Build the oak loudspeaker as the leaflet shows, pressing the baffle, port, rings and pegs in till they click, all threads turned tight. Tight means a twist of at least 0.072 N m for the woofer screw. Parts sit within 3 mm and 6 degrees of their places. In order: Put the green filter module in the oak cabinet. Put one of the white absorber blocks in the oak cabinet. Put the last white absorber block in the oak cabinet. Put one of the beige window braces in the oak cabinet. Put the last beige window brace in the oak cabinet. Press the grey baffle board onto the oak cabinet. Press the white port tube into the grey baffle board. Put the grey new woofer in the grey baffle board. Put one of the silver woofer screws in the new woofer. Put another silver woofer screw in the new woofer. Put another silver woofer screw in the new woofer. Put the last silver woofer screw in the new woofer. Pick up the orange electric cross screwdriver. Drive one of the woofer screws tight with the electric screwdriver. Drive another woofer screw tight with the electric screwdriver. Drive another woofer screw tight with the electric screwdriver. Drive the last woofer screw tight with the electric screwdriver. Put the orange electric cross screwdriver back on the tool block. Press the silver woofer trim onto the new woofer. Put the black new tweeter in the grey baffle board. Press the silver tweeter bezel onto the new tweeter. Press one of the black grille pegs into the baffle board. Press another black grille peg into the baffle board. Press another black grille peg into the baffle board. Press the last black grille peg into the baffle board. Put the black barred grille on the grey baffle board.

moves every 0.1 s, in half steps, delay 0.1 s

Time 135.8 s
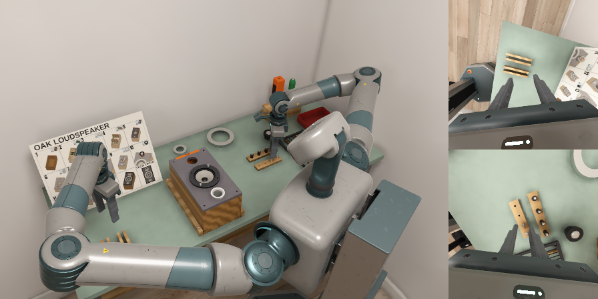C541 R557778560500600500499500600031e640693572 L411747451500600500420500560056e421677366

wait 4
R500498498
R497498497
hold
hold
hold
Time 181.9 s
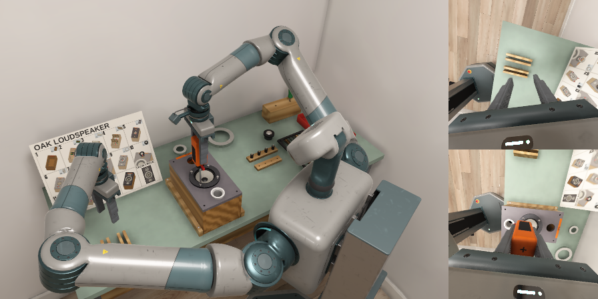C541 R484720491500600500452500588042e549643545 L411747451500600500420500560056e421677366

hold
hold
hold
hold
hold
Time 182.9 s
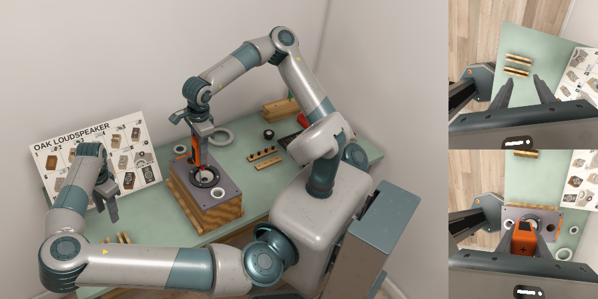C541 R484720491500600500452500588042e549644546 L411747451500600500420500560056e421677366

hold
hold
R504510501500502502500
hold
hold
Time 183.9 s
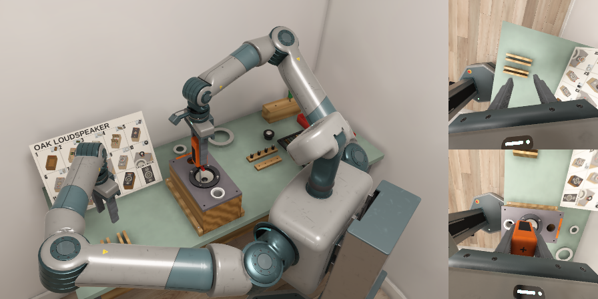C541 R484720491500600500453500588042e549644546 L411747451500600500420500560056e421677366

R502510501
hold
hold
hold
hold
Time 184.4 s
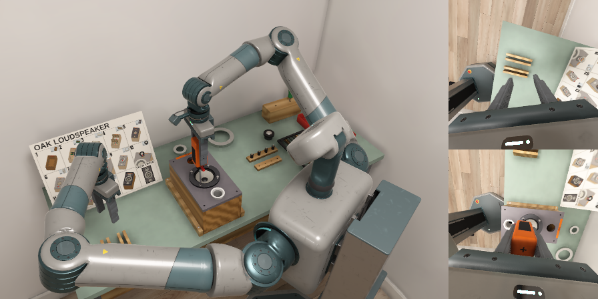C541 R484721491500600500453500588042e548644546 L411747451500600500420500560056e421677366

hold
hold
hold
hold
hold
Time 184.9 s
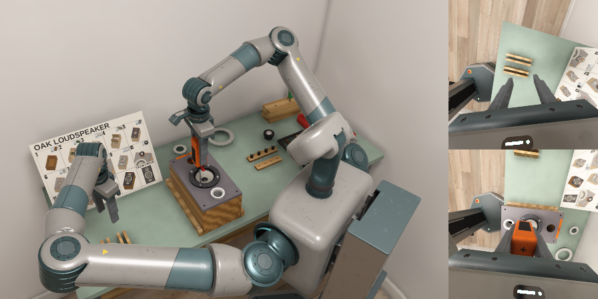C541 R484721491500600500452500588042e548644546 L411747451500600500420500560056e421677366

hold
R502510501
hold
hold
R502510501
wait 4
R502504501
R502498501
R502496501500500500500
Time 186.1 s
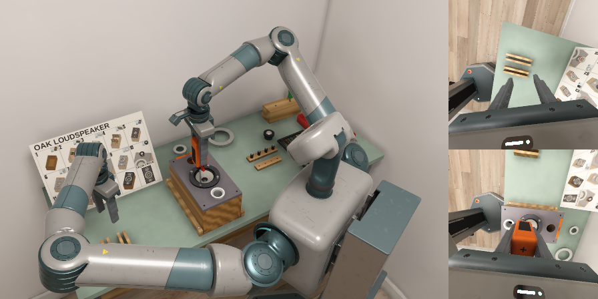C541 R484721491500600500452500588042e548644546 L411747451500600500420500560056e421677366

R502496501500498500500
R504496501500496502500
R504494501500496502500
R504494499500496502500
R502494500500496500500
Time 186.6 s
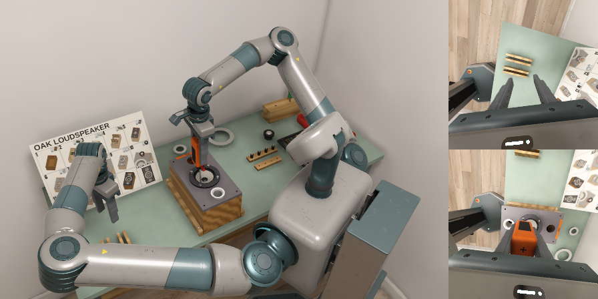C541 R484721492500600500451500587042e549644546 L411747451500600500420500560056e421677366

R502490500500496500500
R502488500
R504488499
hold
hold
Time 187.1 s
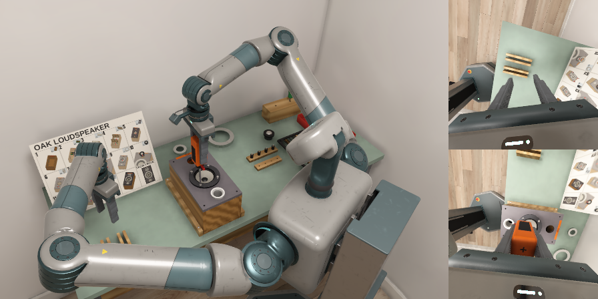C541 R483720492500600500449500586042e549644546 L411747451500600500420500560056e421677366

hold
R502480501
R500464508
R487462532500504502500
R473474558500506502500e506506509
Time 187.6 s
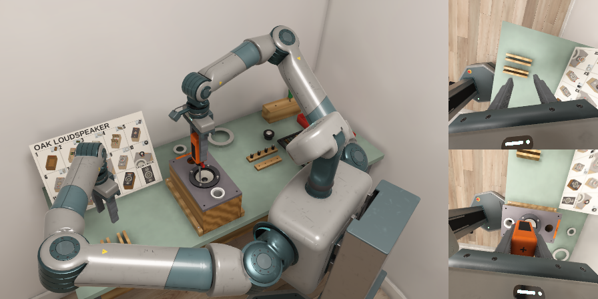C541 R483716492500600500449500586042e549643546 L411747451500600500420500560056e421677366

R463488575500508500500e501516514
R461496577500508500500e497520513
R473506558
R486514534
R497512513
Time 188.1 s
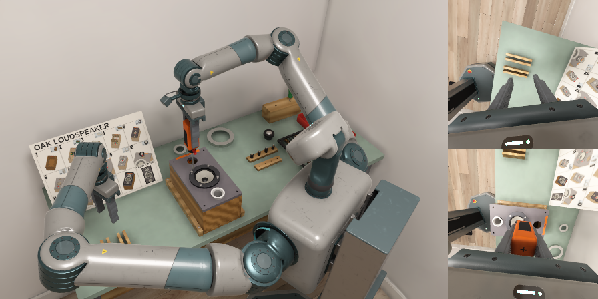C541 R476714505500600499453501588042e550646548 L411747451500600500420500560056e421677366

hold
hold
hold
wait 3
R502502500
R500510500
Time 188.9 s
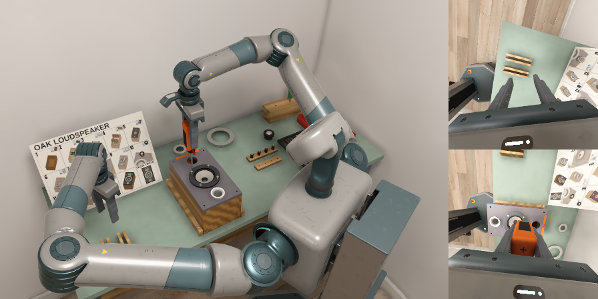C541 R475716507500600500453500588042e550647549 L411747451500600500420500560056e421677366

R498516500
R500516500
R502516500
R504514499
hold
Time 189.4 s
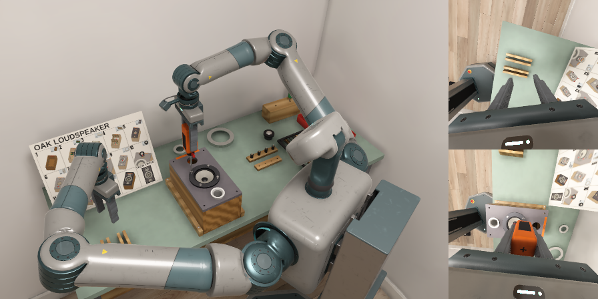C541 R475719507500600500453500588042e549648549 L411747451500600500420500560056e421677366

R502512501
hold
hold
hold
hold
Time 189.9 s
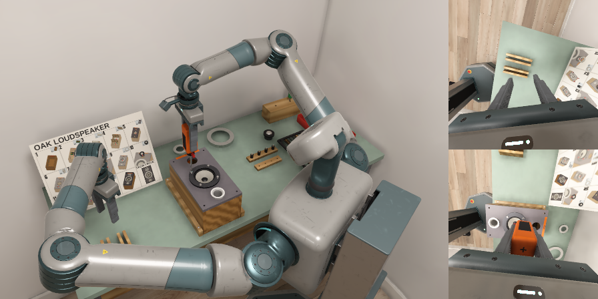C541 R475719507500600500453500588042e549649549 L411747451500600500420500560056e421677366

hold
R502512501
hold
hold
hold
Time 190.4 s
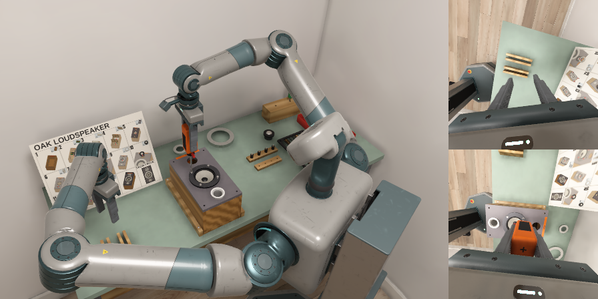C541 R475720507500600500453500588042e549649549 L411747451500600500420500560056e421677366

hold
hold
hold
R504512501
hold
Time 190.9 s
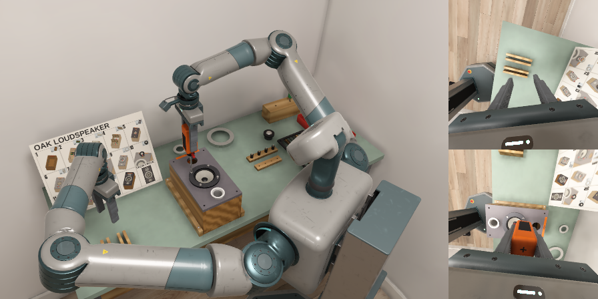C541 R475720507500600500453500588042e549649549 L411747451500600500420500560056e421677366

hold
hold
hold
hold
hold
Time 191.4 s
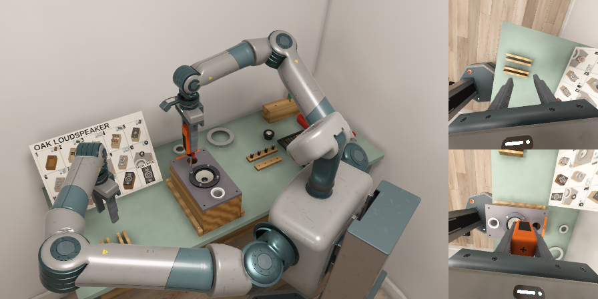C541 R475720507500600500453500588042e549649550 L411747451500600500420500560056e421677366

hold
R502510501
hold
R502510501
hold
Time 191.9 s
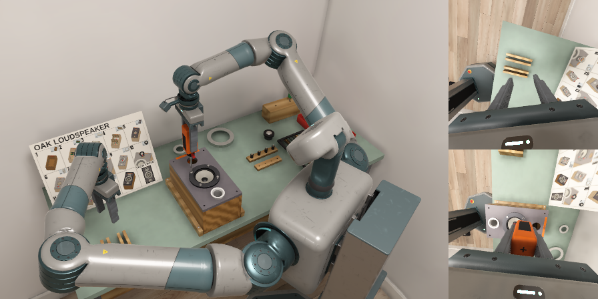C541 R475720507500600500453500588042e549649550 L411747451500600500420500560056e421677366

hold
hold
hold
R502510501
hold
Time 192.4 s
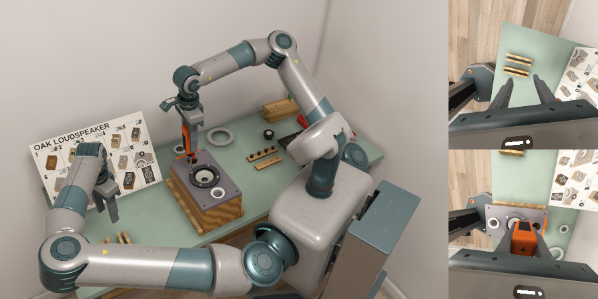C541 R475720507500600500453500588042e549649550 L411747451500600500420500560056e421677366

hold
hold
hold
hold
R504510501
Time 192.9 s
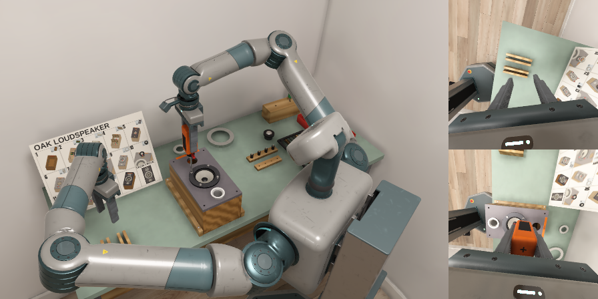C541 R475721507500600500453500588042e548649550 L411747451500600500420500560056e421677366

hold
hold
hold
R502508501
R502504501
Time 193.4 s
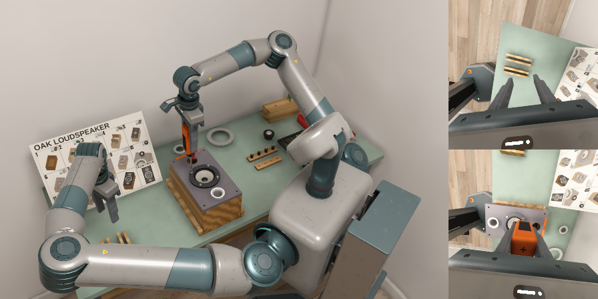C541 R475721507500600500451500587042e549649550 L411747451500600500420500560056e421677366

R502498501
R502496501500502500500
R502496501500500500500
R504496501500498500500
R504494501
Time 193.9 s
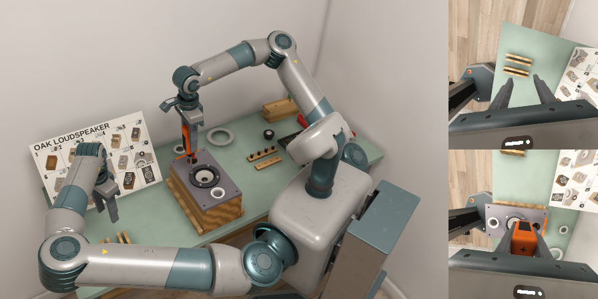C541 R475721507500600500451500587042e549649550 L411747451500600500420500560056e421677366

R504494501500496502500
R504494501500494500500
R504490499
R504486499502498500500
hold
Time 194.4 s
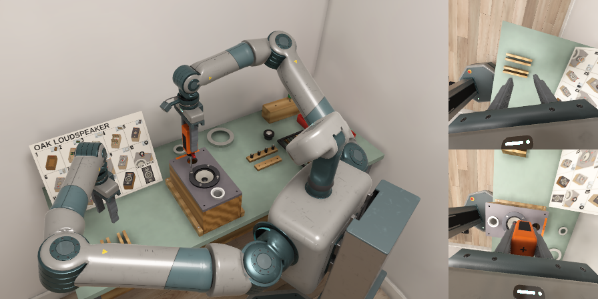C541 R475720507500600499449500586042e549650550 L411747451500600500420500560056e421677366

R502492500
hold
hold
hold
hold
R504480499
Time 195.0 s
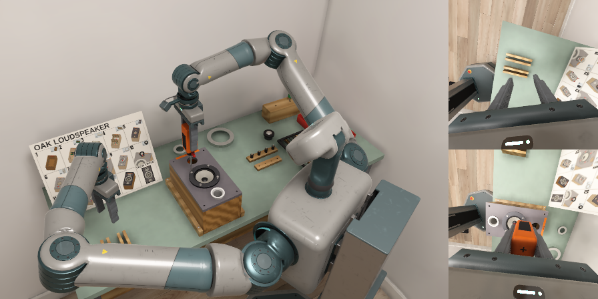C541 R475719507500600500449500586042e549649549 L411747451500600500420500560056e421677366

R510464498
R533462494
R563472487500504500500e542478510
R592484480e560476518
R607492476500506500500e567478523
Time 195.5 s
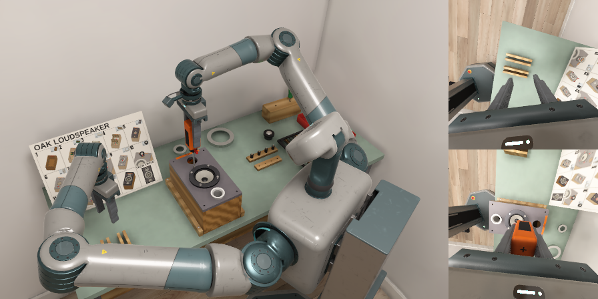C541 R479714506500600500449500586042e552646550 L411747451500600500420500560056e421677366

R603496477500506500500e565484521
R588500481e554490518
R561508487498504499500e532498513
R535514491
R516512496
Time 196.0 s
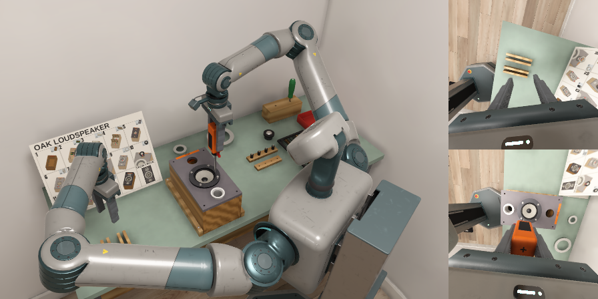C541 R498714502499600500453499588042e565642554 L411747451500600500420500560056e421677366

hold
R504500499
hold
hold
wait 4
R500502500
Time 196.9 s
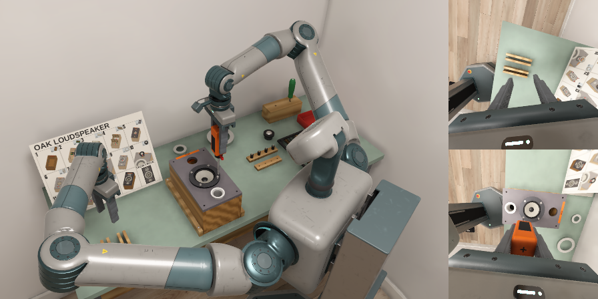C541 R500716501500600500453500588042e566643554 L411747451500600500420500560056e421677366

R498510499
R498514499
R500516500
R502516500
R504516499
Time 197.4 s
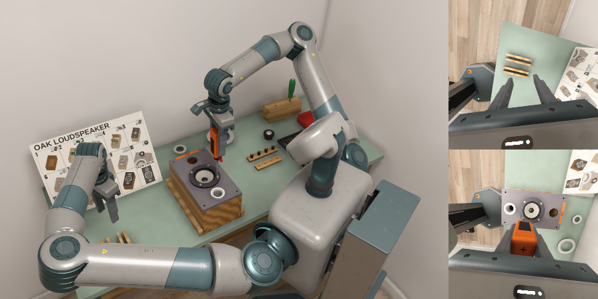C541 R499719501500600499453501588042e565644555 L411747451500600500420500560056e421677366

hold
hold
R502512501
hold
hold
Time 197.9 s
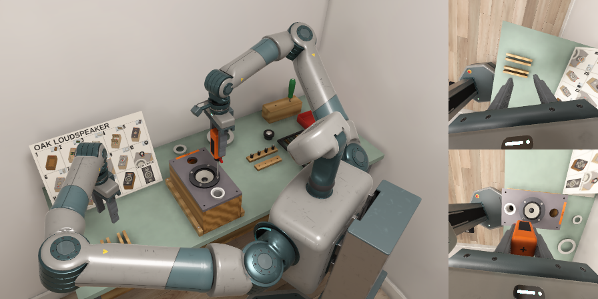C541 R499719501500600500453500588042e564644555 L411747451500600500420500560056e421677366

hold
R502512501
hold
R502512501
hold
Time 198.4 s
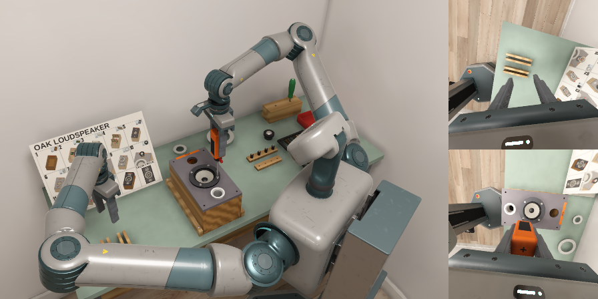C541 R499720501500600499453501588042e564644555 L411747451500600500420500560056e421677366

hold
hold
hold
hold
hold
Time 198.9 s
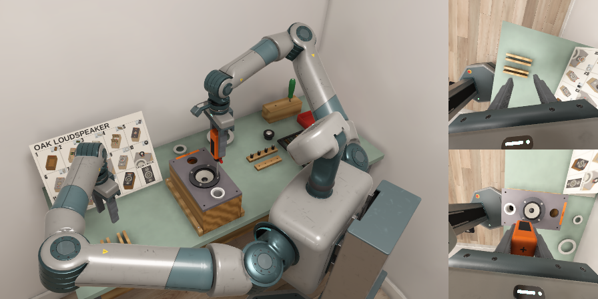C541 R499720501500600499453501588042e564645555 L411747451500600500420500560056e421677366

R504510501
hold
hold
R502510501
hold
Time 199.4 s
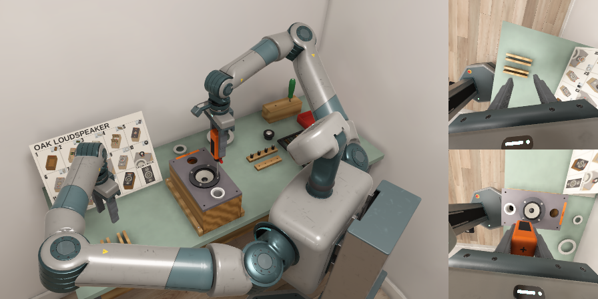C541 R499720501500600499453500588042e564645555 L411747451500600500420500560056e421677366

hold
hold
hold
R502510500
hold
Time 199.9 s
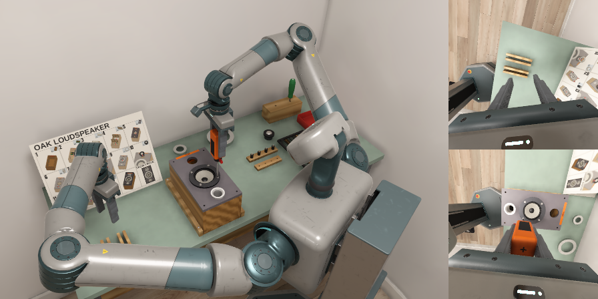C541 R499720501500600499453501588042e564645555 L411747451500600500420500560056e421677366

hold
hold
R504510501
hold
hold
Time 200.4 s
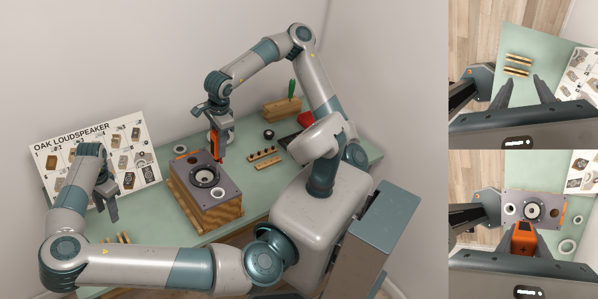C541 R499721501500600499453500588042e564645555 L411747451500600500420500560056e421677366

hold
hold
hold
hold
hold
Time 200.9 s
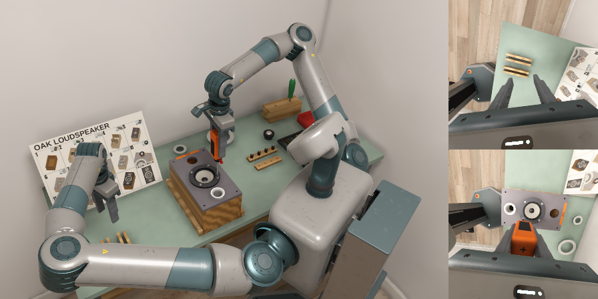C541 R499721501500600499452500588042e564645555 L411747451500600500420500560056e421677366

R502510501
hold
hold
hold
hold
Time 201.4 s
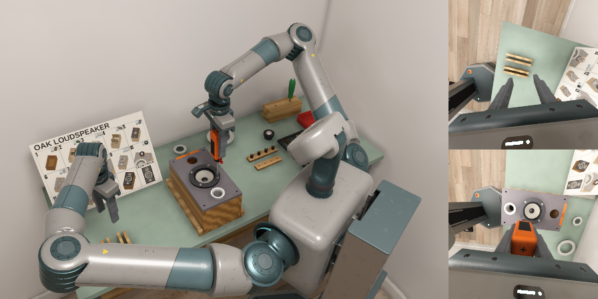C541 R499721501500600499452500587042e564645555 L411747451500600500420500560056e421677366

R502504501
R502498501
R502498501502502500500
R502496501502500501500
R504496501502498501500
R504496501502496501500
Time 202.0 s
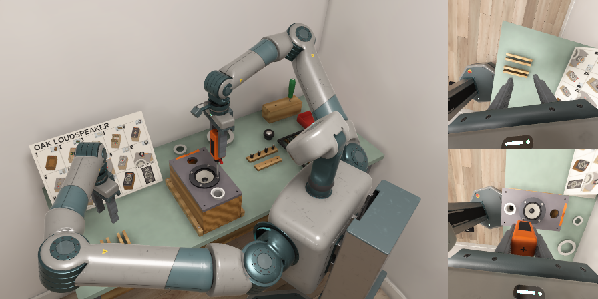C541 R499721501500600499452501588042e564645555 L411747451500600500420500560056e421677366

hold
R502494501502496500500
R502490501502496500500
R502486501
hold
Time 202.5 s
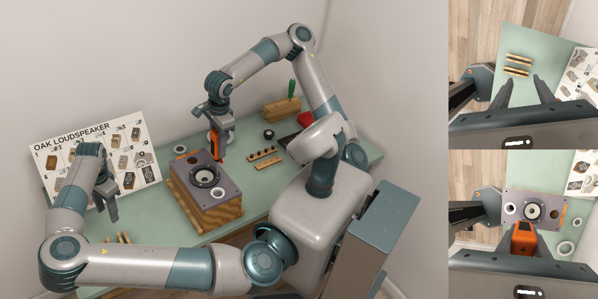C541 R499720501500600499449501586042e564645556 L411747451500600500420500560056e421677366

hold
hold
hold
R504476499
R505456503
R517444529
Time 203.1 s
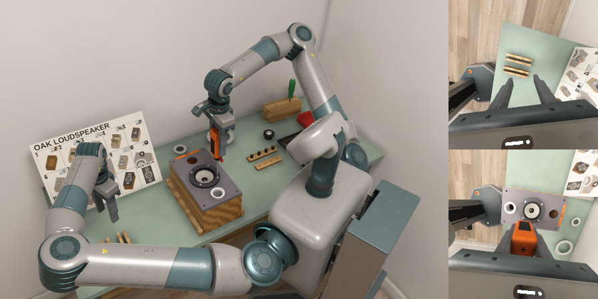C541 R499719501500600500449500586042e564644555 L411747451500600500420500560056e421677366

R534450562e561502524
R552470594e587520543
R561490613500502500500e597534550
R565506622e597546552
R565514622500502500500e596552548
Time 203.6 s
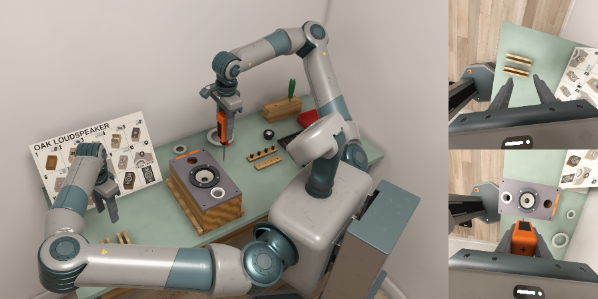C541 R504710512500600500449500586042e578646560 L411747451500600500420500560056e421677366

R563518623e595554543
R562518621e591556535
R563518623502502500500e586556530
R564518620e582554525
R563520623e579552520
